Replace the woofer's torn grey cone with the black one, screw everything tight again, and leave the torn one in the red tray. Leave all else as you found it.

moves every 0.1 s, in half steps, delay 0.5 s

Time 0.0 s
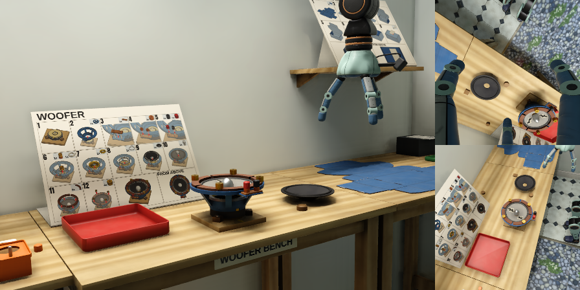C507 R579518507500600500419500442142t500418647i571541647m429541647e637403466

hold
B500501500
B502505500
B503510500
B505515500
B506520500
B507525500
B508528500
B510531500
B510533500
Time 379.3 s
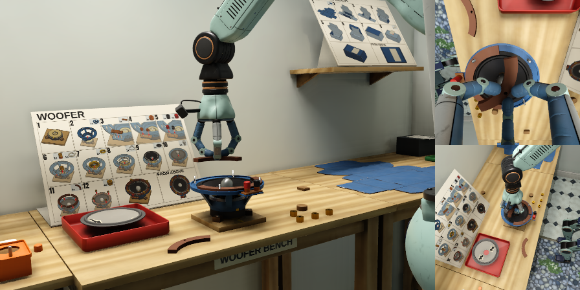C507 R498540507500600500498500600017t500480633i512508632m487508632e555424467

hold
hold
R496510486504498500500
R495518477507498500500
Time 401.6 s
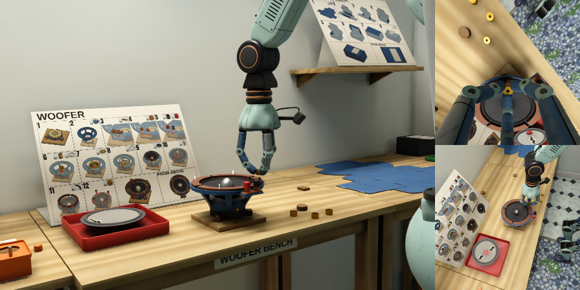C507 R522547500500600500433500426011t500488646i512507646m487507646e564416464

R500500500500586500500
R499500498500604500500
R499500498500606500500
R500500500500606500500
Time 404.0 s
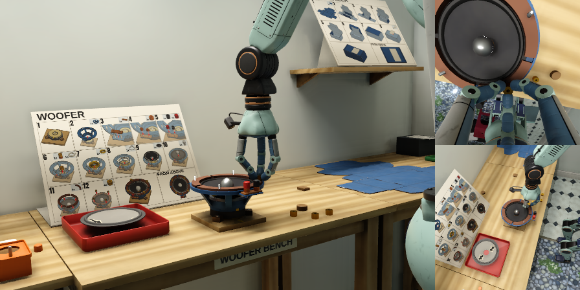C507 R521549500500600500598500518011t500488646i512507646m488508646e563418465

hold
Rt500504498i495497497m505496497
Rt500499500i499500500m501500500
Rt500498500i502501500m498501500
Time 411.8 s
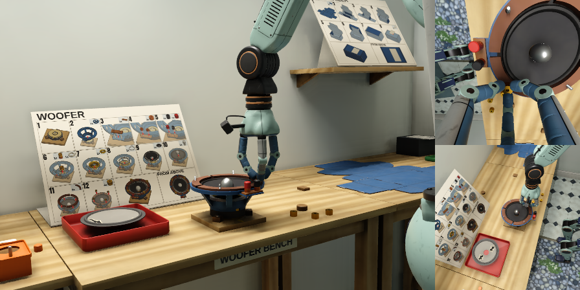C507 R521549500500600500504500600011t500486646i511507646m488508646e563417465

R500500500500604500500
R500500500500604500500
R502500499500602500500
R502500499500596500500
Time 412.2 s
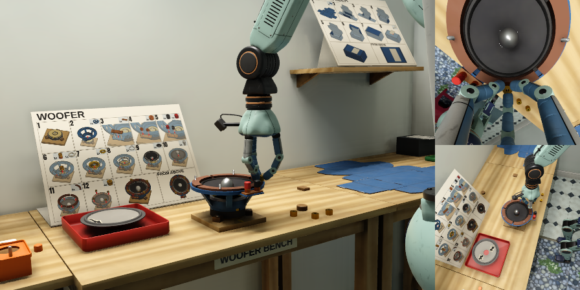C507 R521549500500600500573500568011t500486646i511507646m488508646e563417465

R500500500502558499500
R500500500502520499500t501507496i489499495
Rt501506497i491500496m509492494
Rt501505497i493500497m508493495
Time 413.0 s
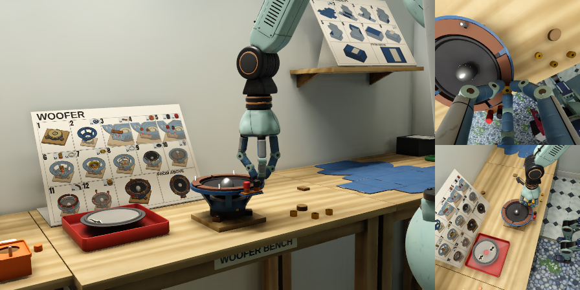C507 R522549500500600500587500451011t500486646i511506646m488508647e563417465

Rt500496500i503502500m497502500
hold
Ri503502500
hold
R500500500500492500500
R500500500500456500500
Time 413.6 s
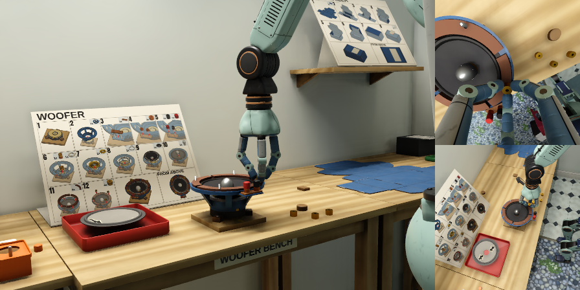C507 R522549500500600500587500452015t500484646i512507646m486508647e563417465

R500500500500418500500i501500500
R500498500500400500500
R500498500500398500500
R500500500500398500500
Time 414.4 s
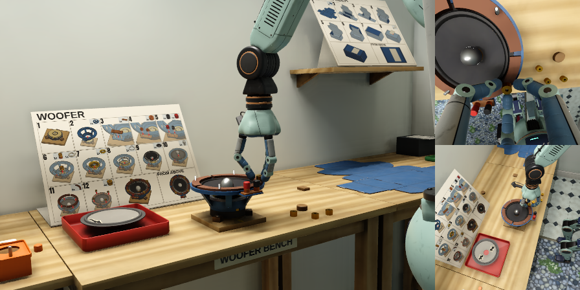C507 R522549500500600500600500502022t500481646i516510646m483510647e563417465

R500500500500398500500
R500500500500396500500
R500500500500396500500
R501500502500396500500
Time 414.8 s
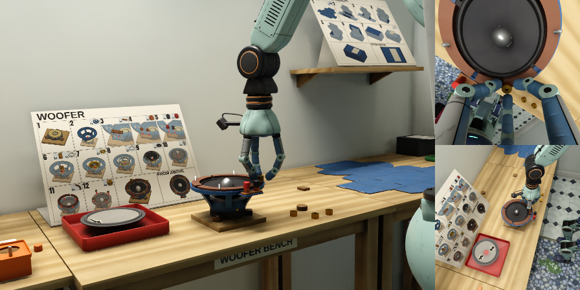C507 R522549500500600500569500572022t500481646i517510646m483510647e563417465

R500500500500398500500
R498500501500398500500
R498500501499396498500
R500500500501396497500
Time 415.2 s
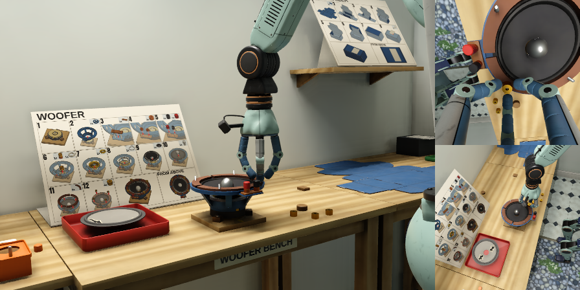C507 R522549500500600500499500600022t500481646i517510646m483510647e563417465

R502500499502396499500
R502500499500396500500
R500500500500396500500
R498500501500396500500
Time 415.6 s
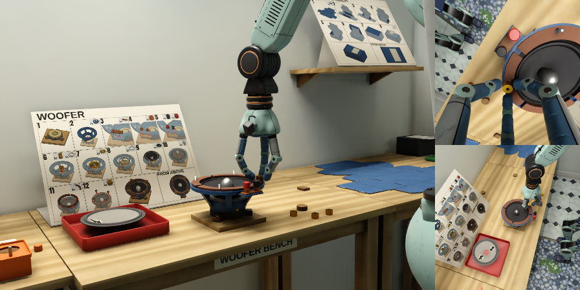C507 R522549500499600500429500570022t500481646i517510646m483510647e563417465

R500500500500398500500
R500500500500398500500
R500500500502398499500
R500500500502398499500
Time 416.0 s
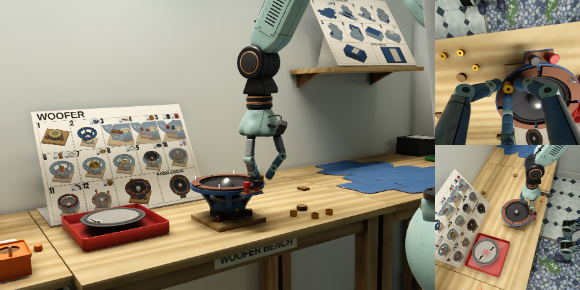C507 R522549500500600500400500498022t500481646i517510646m483510647e563417465

R500500500499396498500
R500500500499396498500
R500500500500398500500
R500500500500396500500
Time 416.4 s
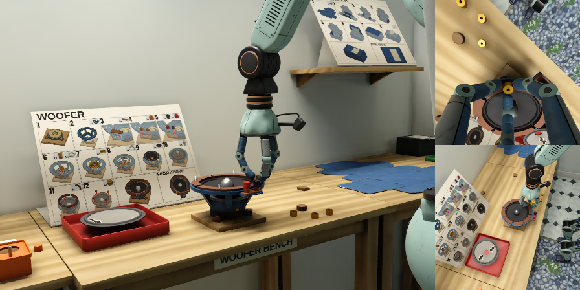C507 R522549500499600500431499428022t500481646i517510646m483510647e563417465

R500500500500404500500
R500500500500440500500
hold
R500500500500498500500
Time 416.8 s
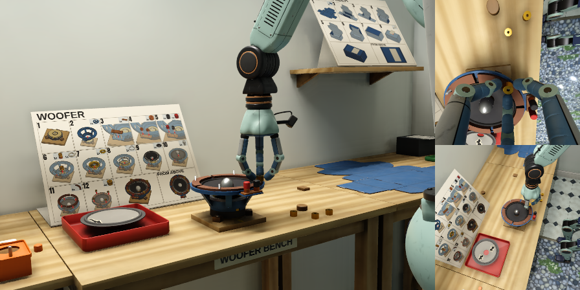C507 R522549500500600500502500400022t500481646i517510646m483510647e563417465

hold
Rt500504500i497498500m505497499
R502500499
Rt500504500i496498500m505497500
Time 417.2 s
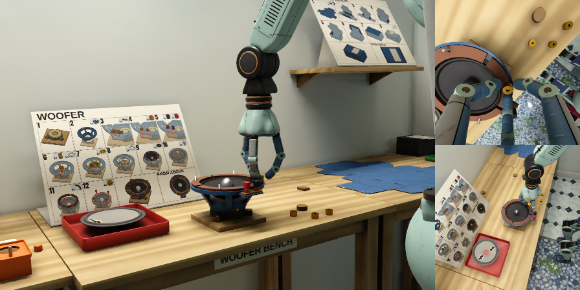C507 R522549500500600500562500422022t500481646i517510646m483510647e563417465

Rt500505500i496498500m499500500
R500500500t500502500i496498500
Rt500499500i496498500
Rt500503498i498498498m505497498
Rt500507497i494496496m509495496
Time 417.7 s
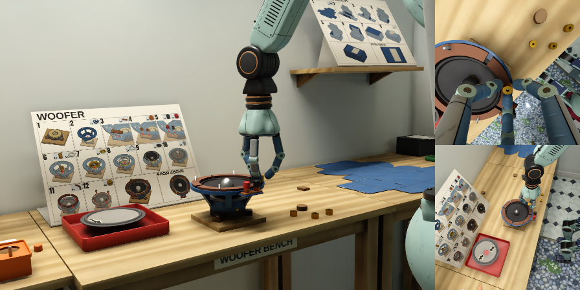C507 R522549500500600500563500422017t500484646i515509646m486508647e563417465

Rt500507498i496497497m508496497
Rt500507497i494496497m507496497
Rm507495497
hold
Ri494495496
hold
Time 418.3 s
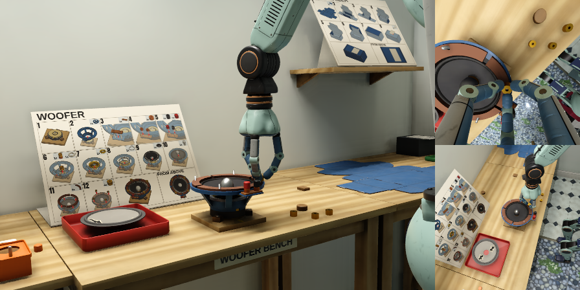C507 R522549500500600500563500422012t500486646i512507646m487508646e563417465

R500500500500506500500
R500500500500542500500
R500500500500582500500
R500500500500600500500i493496497m507493496
R500500500500604500500t500508496i492495495m508492495
R500500500500602500500i491495495m509492494
R500500500500602500500t500509496i490494495m509492494
R500500500500604500500
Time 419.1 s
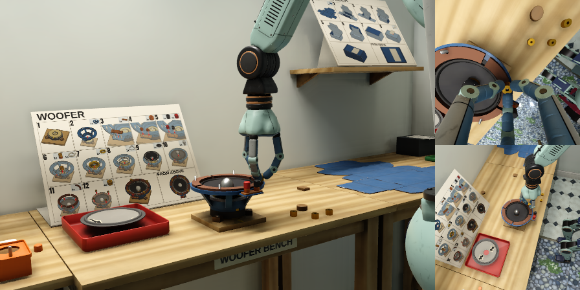C507 R522549500500600500551500414012t500486646i512507646m488508647e563417465

R500500500500604500500i491494495
R500500500500604500500
R500500500500604500500
R501500502500604500500
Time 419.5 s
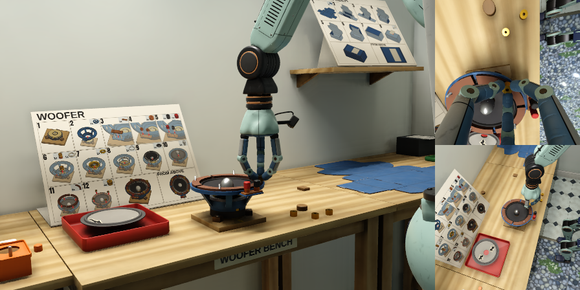C507 R522549500500600500478500403011t500486646i512507646m488508646e563417465

R501500502500602500500
R502500499500602500500m509491495
R502500499500602500500
R502500499501604502500
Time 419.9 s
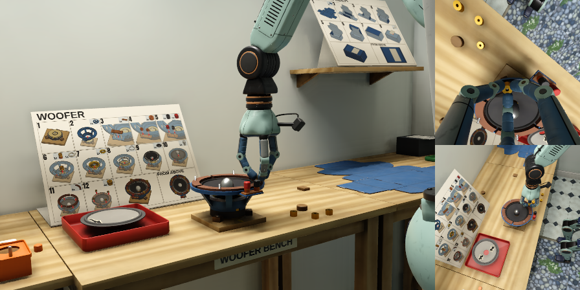C507 R522549500500600500415500447011t500486646i511507646m488508646e563417465

R502500499501604502500
R500500500498604501500
R500500500498602501500m508490494
R502500499500602500500
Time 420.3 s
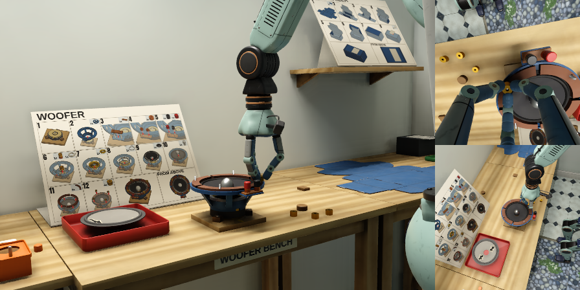C507 R522549500500600500403500523011t500487646i511507646m488508646e563417465

R502500499500604500500
R500500500500604500500
R500500500500604500500
R502500499501604502500
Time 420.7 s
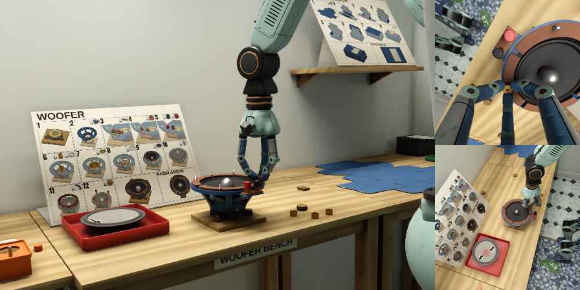C507 R522549500500600500448500585011t500486646i512507646m488508647e563417465

R502500499501602502500
R500500500500604500500
R500500500500602500500
R500500500500604500500
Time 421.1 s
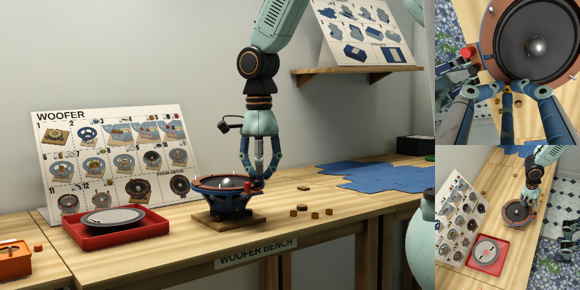C507 R522549500500600500523500597011t500486647i512506646m488507646e563417465

R500500500500604500500
R500500500500604500500
R500500500500596500500
R500500500500560500500
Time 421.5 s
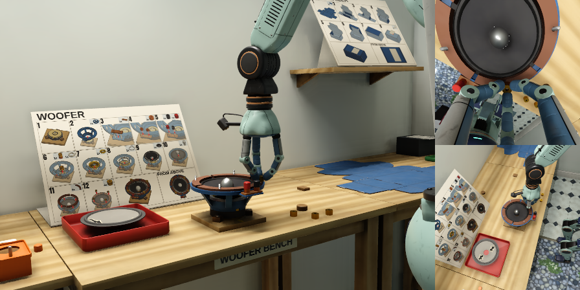C507 R522549500500600500585500553011t500486647i512506646m488507646e563417465

hold
Rt501508496i493495496m506492496
Rt501506497i495496497m504493497
R500500500500500500500t501505498i496497498m503495498
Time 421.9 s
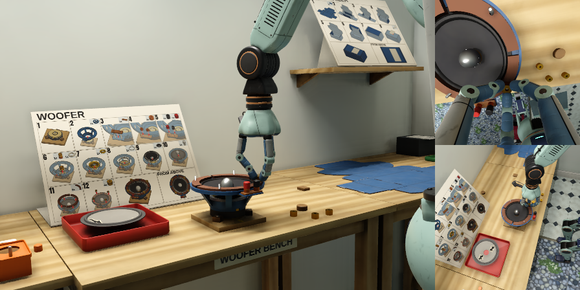C507 R522549500500600500597500476011t500486647i512506646m488507646e563417465

Rt500502499i499499499m502498499
Rt500499500i501501500m500501500
Rt500497500i503502500m498502500
Rt500496500i504502500m496502500
hold
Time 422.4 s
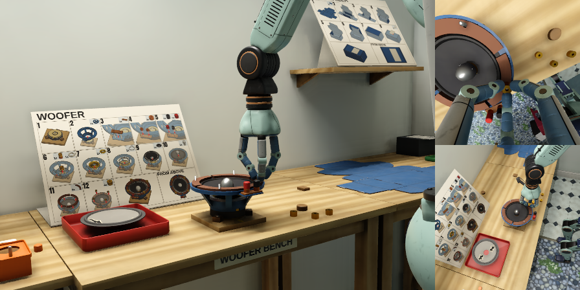C507 R522549500500600500587500452012t500486647i512506646m487506647e563417465

Ri502501500m498501500
hold
R500500500500492500500
R500500500500456500500
R500500500500418500500
R500500500500402500500i501501501
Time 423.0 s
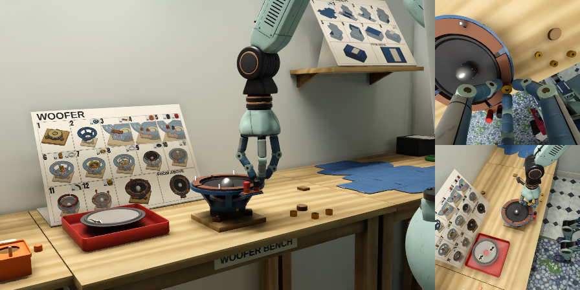C507 R522549500500600500588500452020t500482647i515509646m484509647e563417465

R500500500500400500500
R500500500500398500500
R500500500500396500500
R500500500500398500500
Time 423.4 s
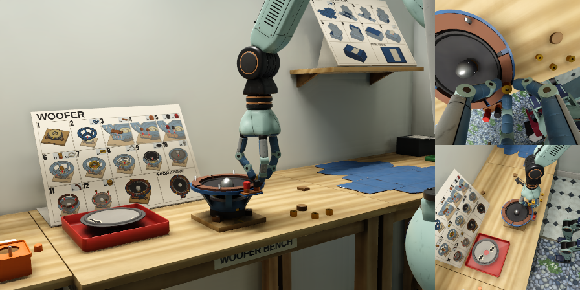C507 R522549500500600500594500465021t500481647i516509646m483509647e563417465

R500500500500396500500
R500500500500396500500
R500500500500396500500
R500500500500398500500
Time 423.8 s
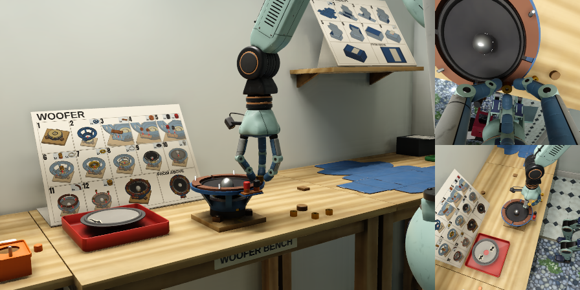C507 R522549500500600500592500540022t500481647i517510647m483509647e563417465

R500500500500396500500
R500500500500396500500
R500500500500398500500
R500500500502396499500
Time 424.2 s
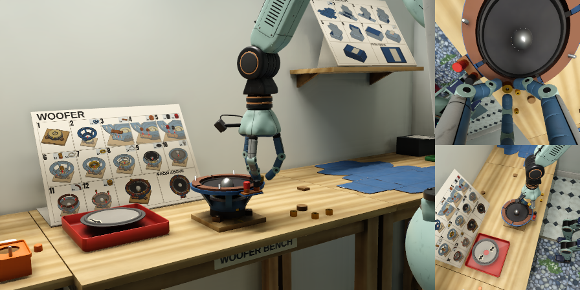C507 R522549500500600500536500593022t500481647i517510647m483509647e563417465

R500500500502396499500
R500500500499398498500
R500500500499396498500
R498500501500396500500
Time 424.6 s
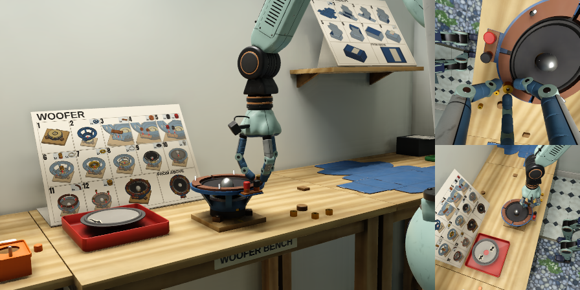C507 R522549500500600500460500592022t500481647i517510647m483509647e563417465

R500500500500398500500
R500500500502398499500
R500500500502398499500
R500500500500396500500
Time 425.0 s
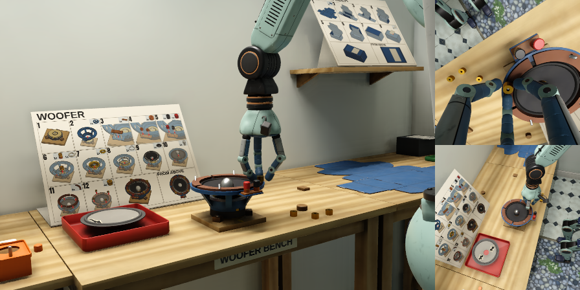C507 R522549500500600500407500537022t500481647i517510647m483509647e563417465

R500500500500396500500
R500500500500398500500
R500500500499398498500
R500500500502396499500
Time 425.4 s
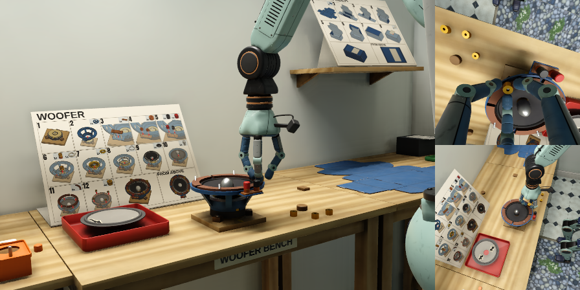C507 R522549500500600500408500460022t500481647i517510647m483509647e563417465

R500500500502396499500
R500500500500398500500
R500500500500406500500
R500500500500440500500
